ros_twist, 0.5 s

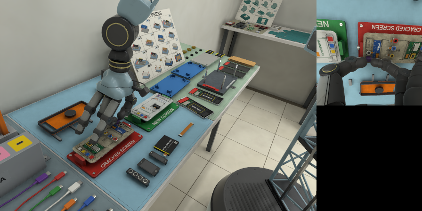R 790 3 849, 5 5 -100, 63 78 7, 7, tips 0 -17 158, 30 122 160, 0 13 160, -30 119 161. Camera 740 554 1285, -12 -82 -56, -99 7 10

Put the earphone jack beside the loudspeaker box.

twist: {linear: {x: -0.057, y: -0.074, z: 0.038}, angular: {x: 0.00, y: 0.00, z: 0.00}}
gripper: {position: 0.004}
thumb: {thumb_x: 0.000, thumb_y: 0.000, thumb_z: 0.000}
index: {index_x: 0.000, index_y: 0.000, index_z: 0.000}
middle: {middle_x: 0.000, middle_y: 0.000, middle_z: 0.000}
ring: {ring_x: 0.000, ring_y: 0.000, ring_z: 0.000}
